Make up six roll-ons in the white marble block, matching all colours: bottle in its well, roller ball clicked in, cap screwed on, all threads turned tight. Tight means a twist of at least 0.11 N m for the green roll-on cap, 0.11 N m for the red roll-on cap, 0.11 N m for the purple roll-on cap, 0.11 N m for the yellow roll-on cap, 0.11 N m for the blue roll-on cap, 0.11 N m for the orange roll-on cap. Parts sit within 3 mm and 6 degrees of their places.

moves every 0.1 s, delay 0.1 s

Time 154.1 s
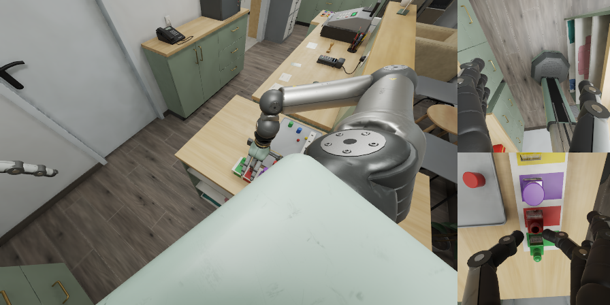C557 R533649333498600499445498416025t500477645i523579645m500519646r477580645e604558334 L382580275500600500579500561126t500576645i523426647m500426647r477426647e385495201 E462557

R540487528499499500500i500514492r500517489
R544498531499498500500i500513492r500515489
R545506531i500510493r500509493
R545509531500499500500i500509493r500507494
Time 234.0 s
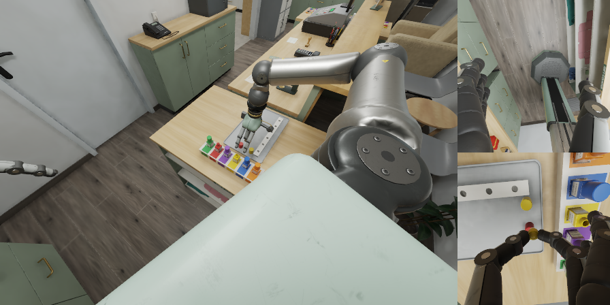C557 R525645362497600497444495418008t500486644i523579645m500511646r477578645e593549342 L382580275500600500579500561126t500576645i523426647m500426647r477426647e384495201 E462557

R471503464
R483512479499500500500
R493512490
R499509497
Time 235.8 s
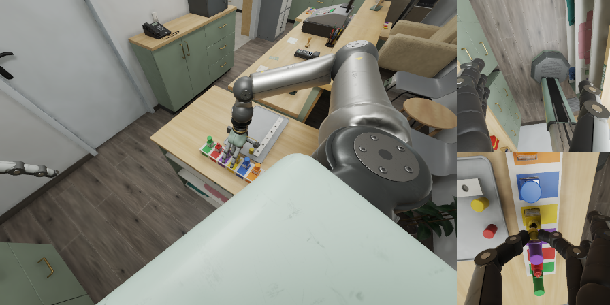C557 R512650346497600495444494417008t500486644i523579645m500511646r477578645e583551348 L382580275500600500579500561126t500576645i523426647m500426647r477426647e385495201 E462557

R500507498
R500508499
R500508499
R501508499
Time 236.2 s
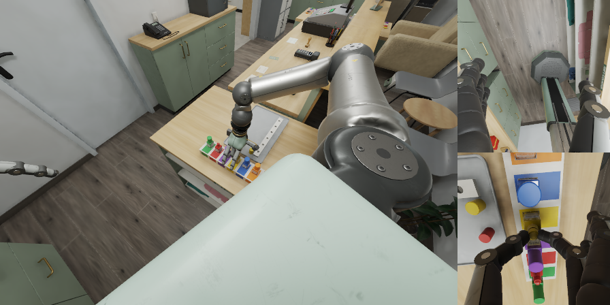C557 R511653346497600495444494417008t500486644i523579645m500512646r477578645e582553349 L382580275500600500579500561126t500576645i523426647m500426647r477426647e385495201 E462557

R501510498
R501510498
hold
hold
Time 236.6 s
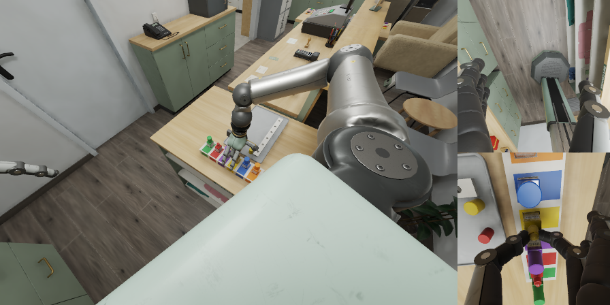C557 R511654347496600496444495417007t500487643i523579645m500512645r477578645e581553349 L382581275500600500579500561126t500576645i523426647m500426647r477426647e384495202 E462557

R501504498t500516493m500475487
R501499498t500499500m500499500
R501498498m500500501
R501497498m500499500
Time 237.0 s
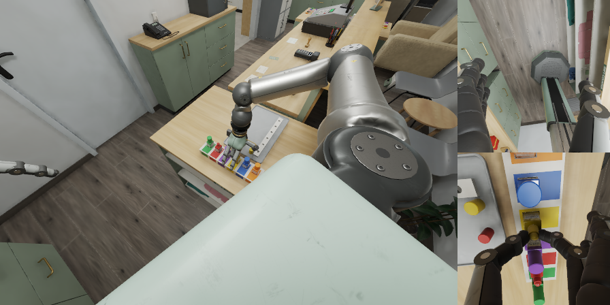C557 R511654346497600495444494417010t500485644i523579645m500513646r477578645e582553349 L382580275500600500579500561126t500576645i523426647m500426647r477426647e385495201 E462557

Rt500500499m500500499
R501497498t500500499m500500499
R500492499t500496500i500502499m500504499r500502499
R500487500500498500500t500489501i500512493m500510500r500512494
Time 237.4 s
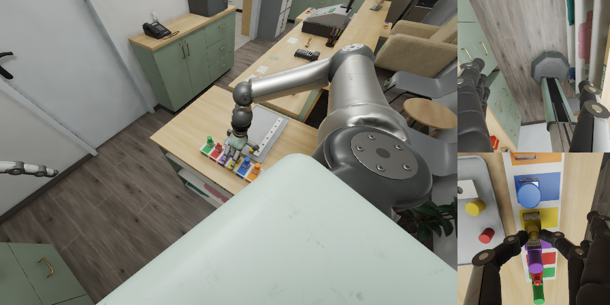C557 R512653345497600495444494417013t500484643i523579645m500515646r477578645e582553348 L382580275500600500579500561126t500576645i523426647m500426647r477426647e385495201 E462557

R501482505500489500500t500486501i500518489m500513500r500517491
R503480510500478500500t500490501i500519488m500509500r500514492
R504485516500466500500t500495501i500514490r500513491e498489502
R504493520500457500500r500509493
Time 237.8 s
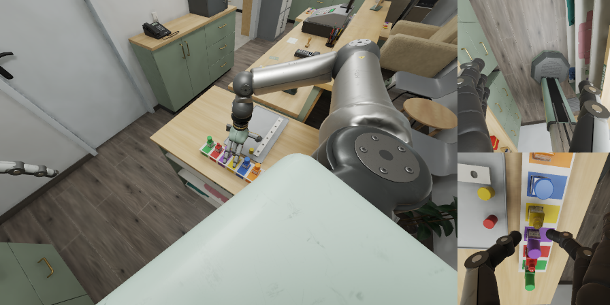C557 R512645349498600495465494406035t500473644i523597634m500526646r477593637e583550348 L382580275500600500579500561126t500576645i523426647m500426647r477426647e385495201 E462557

R504497522500452500500i500503497m500500501r500508493
R505500522499451500500i500503497
R505503522499451500500
R505505521500452500500e489495505
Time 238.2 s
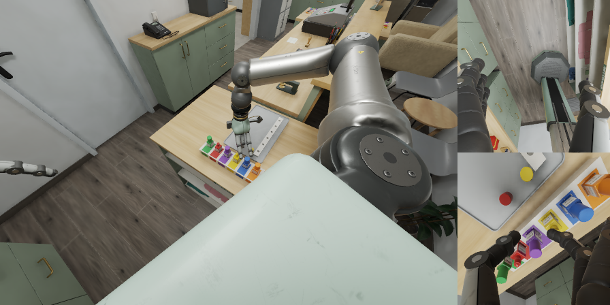C557 R514644359502600493536493407037t500472645i523599633m500526647r477599632e581547349 L382580275500600500579500561126t500576645i523426647m500426647r477426647e385495201 E462557

R505507522500451500500r500502498e487496505
R505510522500452500500e488498505
R505519520500454500500
R504528518501458501500r500502498
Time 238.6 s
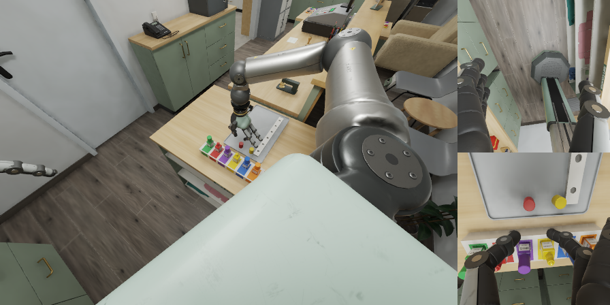C557 R516648369506600496589492454037t500472645i523599632m500526647r477597634e576546351 L382580275500600500579500561126t500576645i523426647m500426647r477426647e385495201 E462557

R504531511501473500500
R502527504501489500500
R501518500
R501509498
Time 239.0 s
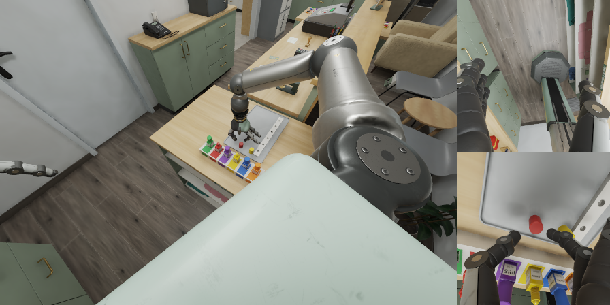C557 R518661374507600498599492486037t500472645i523599632m500526647r477596635e572550352 L382580275500600500579500561126t500576645i523426647m500426647r477426647e385495200 E462557

R500503498
R500500498500500500500
R500499499
hold
hold
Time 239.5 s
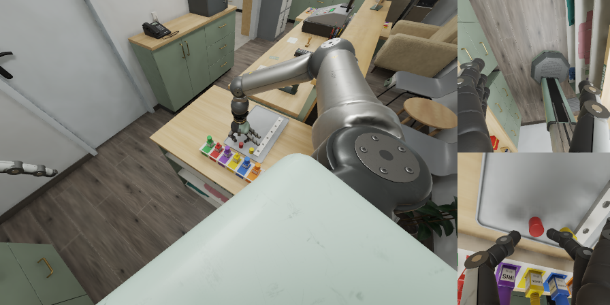C557 R517663374507600499599493486037t500472645i523599632m500526647r477595635e571551352 L382580275500600500579500561126t500576645i523426647m500426647r477426647e385495200 E462557

R503502497
R505506495
R504508496
R501509498
R500508499
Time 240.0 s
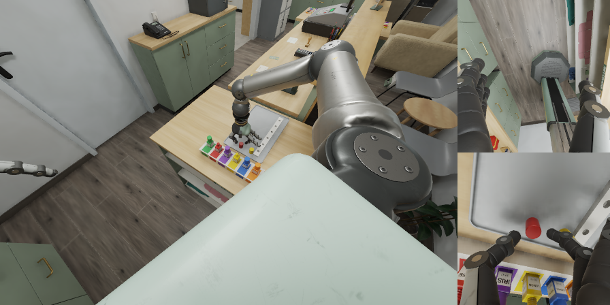C557 R519666373507600499599493486037t500472645i523599632m500526647r477595635e572552352 L382580275500600500579500561126t500576645i523426647m500426647r477426647e385495201 E462557

R500506499
R500503499
hold
hold
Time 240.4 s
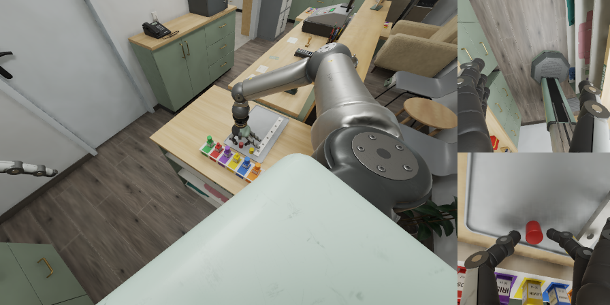C557 R519669373507600499599493486037t500472645i523599632m500526647r477595635e571554352 L382580275500600500579500561126t500576645i523426647m500426647r477426647e385495200 E462557

hold
Rt500504500m500496500r500507494
R500500498t500505500m500494500
Rt500505500
Rt500505500m500494500
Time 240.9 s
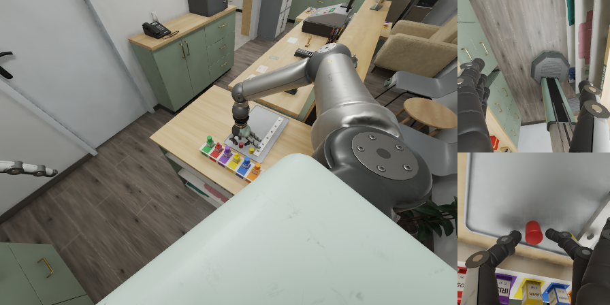C557 R519669373507600499599493486032t500474645i523599632m500523647r477598633e571554352 L382580275500600500579500561126t500576645i523426647m500426647r477426647e385495200 E462557

Rt500505500m500494500
Rt500505500m500494500
Rt500501500m500498499
R501498499t500506498i500502498m500489496r500501499
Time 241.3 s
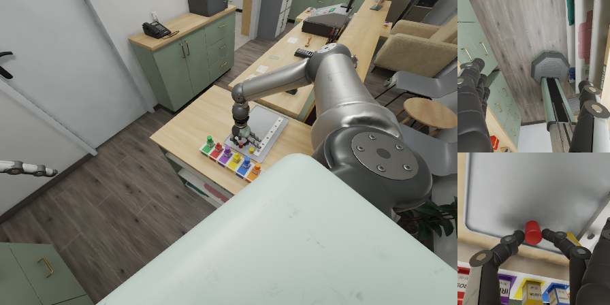C557 R519669372507600499599493486022t500478645i523599632m500518647r477600631e571554352 L382580275500600500579500561126t500576645i523426647m500426647r477426647e385495200 E462557

R500494499500499500500t500512495i500499501m500480491r500498501
R499489498500498500500t500517493i500496503m500474488r500495504
R493482496500491500500i500494504r500494505
R485476494500481500500t500517493i500494505r500495504e492485502
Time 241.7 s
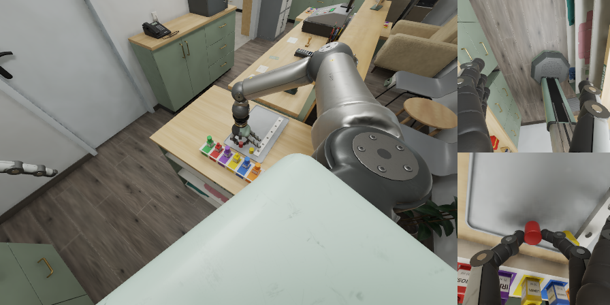C557 R518667372507600499599493488019t500480645i523597634m500516646r477596635e572553352 L382580275500600500579500561126t500576645i523426647m500426647r477426647e385495200 E462557

R475470490500469500500i500493505r500496502
R468466488500459500500i500493504r500497502
R465467487500455500500
R466469487500455500500t500516494i500496503r500495503
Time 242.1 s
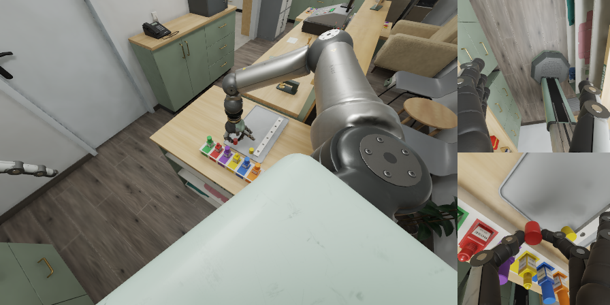C557 R508655369507600502594493532019t500480644i523589640m500516646r477590639e567546354 L382580275500600500579500561126t500576645i523426647m500426647r477426647e385495201 E462557

R466471487500454500500i500494503r500496503e475481503
R467475487499456500500e474481502
R474485489499465500500i500499500r500498501e478487501
R482496493500476500500i500498501r500502499
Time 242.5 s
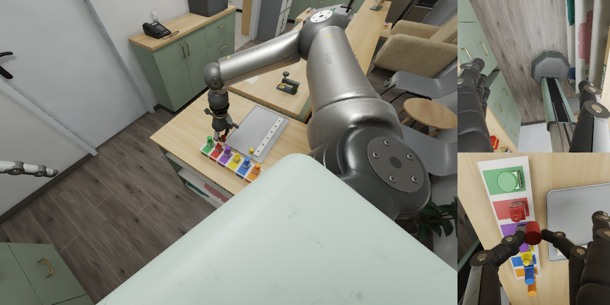C557 R493642363504600506552493585019t500480644i523582644m500516646r477587641e557538355 L382580275500600500579500561126t500576645i523426647m500426647r477426647e385495201 E462557

R491503496500487500500i500497501
R498505498r500500499
R501503500500500501500r500500499
hold
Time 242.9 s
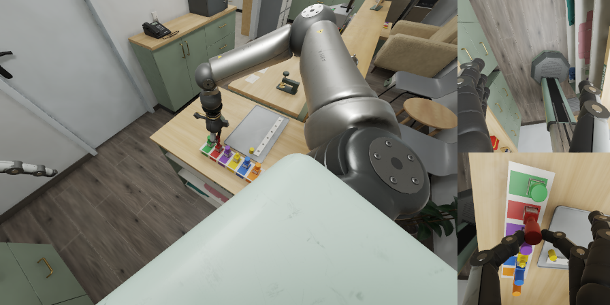C557 R488642362503600507531493595019t500480644i523579645m500516646r477588641e552537355 L382580275500600500579500561126t500576645i523426647m500426647r477426647e385495200 E462557

R501499499i500499500r500495502
Rr500493504
R501500499
R501503498r500494503
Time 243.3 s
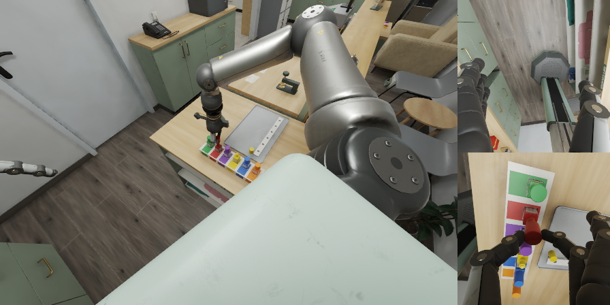C557 R488642362502600507531493595019t500480644i523577645m500516646r477583642e553537355 L382580275500600500579500561126t500576645i523426647m500426647r477426647e385495200 E462557

R502507497500499500500
R502510498500493500500
R501512499500488500500
R501511499500487500500
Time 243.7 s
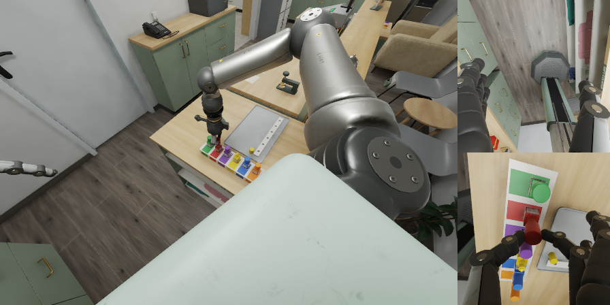C557 R489645361502600507527493596019t500480644i523577645m500516646r477578645e553539355 L382580275500600500579500561126t500576645i523426647m500426647r477426647e385495200 E462557

R501509499500491500500
R500504499500505500500
R500501499500520500500
R501501499501537500500
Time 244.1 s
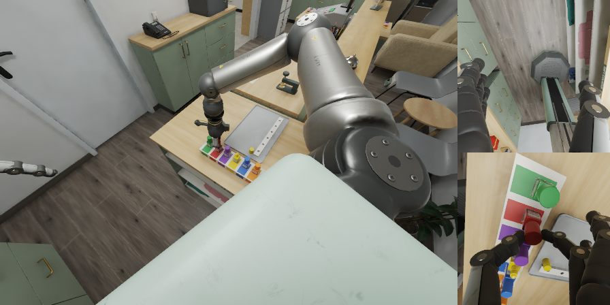C557 R489649361502600507519493598019t500480644i523577645m500516646r477577645e552540356 L382580275500600500579500561126t500576645i523426647m500426647r477426647e385495200 E462557

R501501500501549500500
R501501500500554500500e494506501
R501501499500555500500
R501501499500555499500
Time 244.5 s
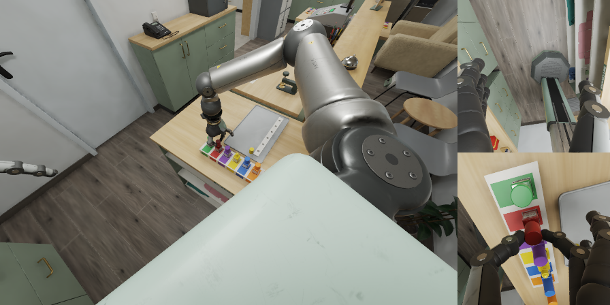C557 R489650361505600504576493565019t500480644i523577645m500516646r477577645e551544356 L382580275500600500579500561126t500576645i523426647m500426647r477426647e385495201 E462557

R502501499500555499500
R502501500500554500500e499507500 Le501500503
R502501499500555500500e499499500 Le502500503
R502501499500556499500
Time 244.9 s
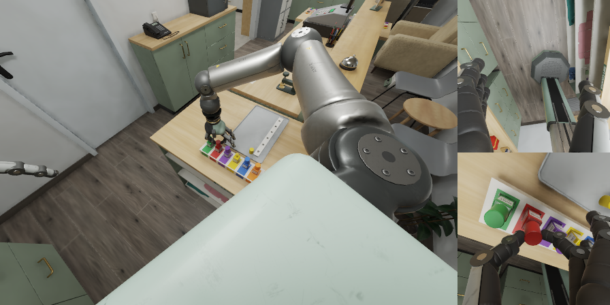C557 R489650361507600499599493488019t500480644i523577645m500516646r477577645e551547356 L382580275500600500579500561126t500576645i523426647m500426647r477426647e385495201 E462557

R502501499500555499500
R502501499500555500500
R502501499500556500500e509507500
R502501499500555499500
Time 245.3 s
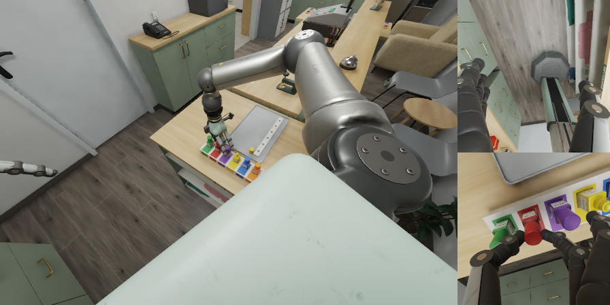C557 R489650361503600494557493418019t500480644i523577645m500516646r477577645e554549356 L382580275500600500579500561126t500576645i523426647m500426647r477426647e385494201 E462557

R502501499500554499500
R501501498500555500500
R501501498500555500500
R502501499500554500500
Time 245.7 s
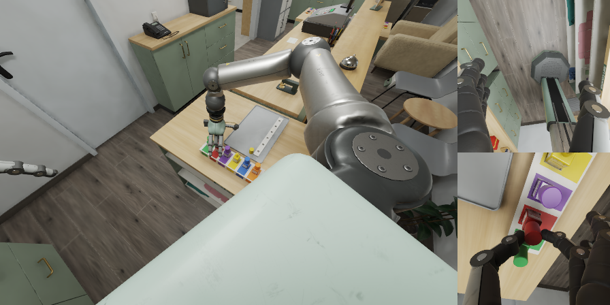C557 R489650361498600493477493403019t500480644i523577645m500516646r477577645e559552355 L382580275500600500579500561126t500576645i523426647m500426647r477426647e385495201 E462557

R502501499500555500500e506506499
R501501498500555499500
R501501499500555500500
R501501499500555500500
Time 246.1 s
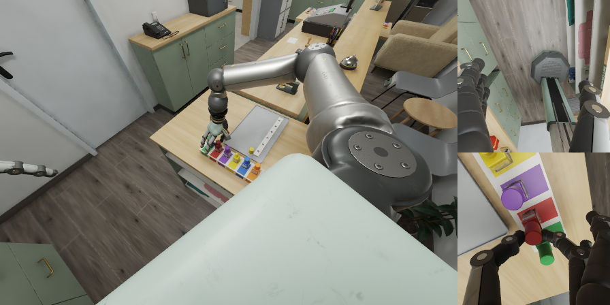C557 R488650361494600497413493452019t500480644i523577645m500516646r477577645e562555355 L382580275500600500579500561126t500576645i523426647m500426647r477426647e385495201 E462557

R501501498500555500500e498504500
R501501498500556500500
R501501499500555500500e495499501
R500501499500554500500e491497502
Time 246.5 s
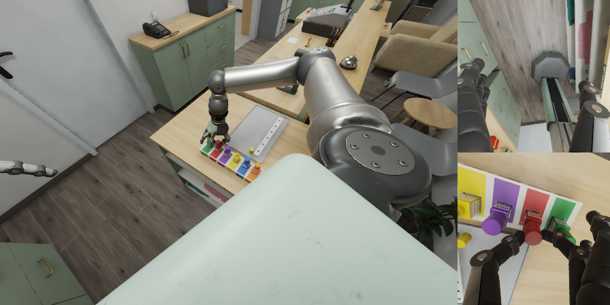C557 R488650361493600503406493533019t500480644i523577645m500516646r477577645e564557354 L382580275500600500579500561126t500576645i523426647m500426647r477426647e385495201 E462557

R500501499500553500500
R501501499500544500500e491502501
R501501499500530500500e490494502 Le498502503
R501501499500516500500
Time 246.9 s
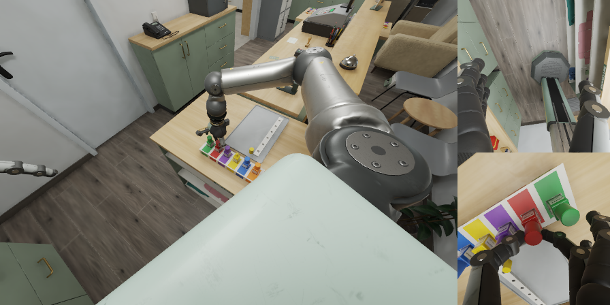C557 R488651361497600506454493588018t500480644i523577645m500516646r477577645e561557355 L382580275500600500579500561126t500576645i523426647m500426647r477426647e385495201 E462557

hold
hold
hold
R501500499t500513495m500481492
Rt500504499m500493498
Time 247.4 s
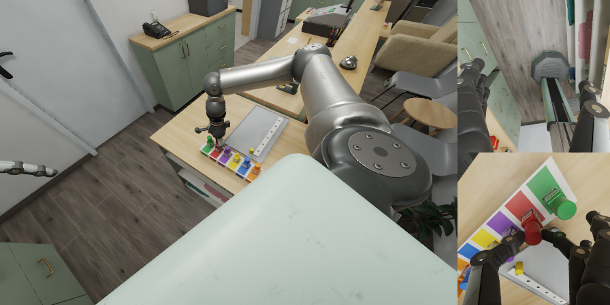C557 R488650361497600506467493594019t500480644i523577645m500517646r477577645e560555355 L382580275500600500579500561126t500576645i523426647m500426647r477426647e385495201 E462557

Rt500499500m500500501
R501499499501499499500m500501500
R501498499501494500500t500499500
R501497498501487501500t500499500m500500499
R501497498501475501500t500497500i500503499m500503499r500503499
R501498499501461500500t500493500i500510495m500507500r500510495e506496499
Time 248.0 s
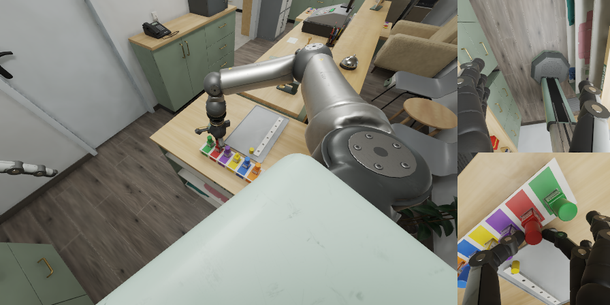C557 R489650361497600507458492590023t500478645i523577645m500519647r477577645e561555355 L382580275500600500579500561126t500576645i523426647m500426647r477426647e385495200 E462557

R501499500500452500500t500494500i500514493m500507500r500515491 Le500500503
R501500500500447500500t500497500i500514492m500504500r500518488e503494500
R501500499500445501500i500513492r500513491
R500498500500444501500i500512491r500510493
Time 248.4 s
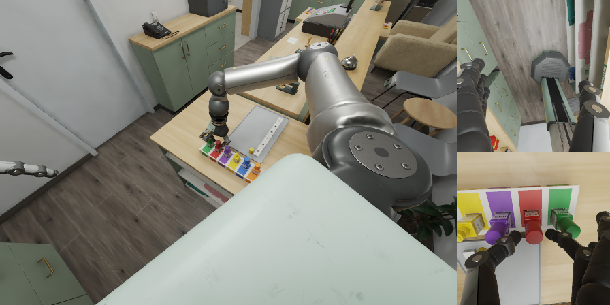C557 R489650361493600504410492543035t500473645i523590639m500525646r477590638e564553354 L382580275500600500579500561126t500576645i523426647m500426647r477426647e385495201 E462557

R501499499500444500500i500509493r500506495e494493502
R500499499500444500500r500505496
R500499500500444500500
R500499499500445500500i500501499
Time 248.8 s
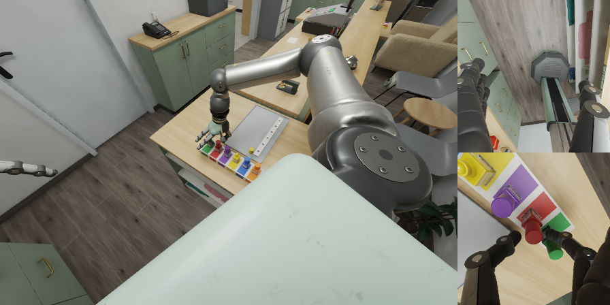C557 R489650361492600497409491460034t500473645i523601630m500525646r477600631e563550354 L382580275500600500579500561126t500576645i523426647m500426647r477426647e385495201 E462557

R500499500500445500500e484490503
R500499499500444500500
R500499499500444500500
R500499499500444500500
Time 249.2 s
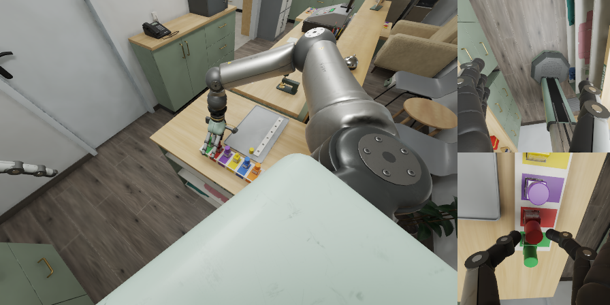C557 R489650361497600492469491405034t500473645i523602630m500525646r477602629e558547355 L382580275500600500579500561126t500576645i523426647m500426647r477426647e385495200 E462557

R500499499500444500500e480490501
R500499499500444500500
R500499499500445500500
R500499499500446500500e482487499
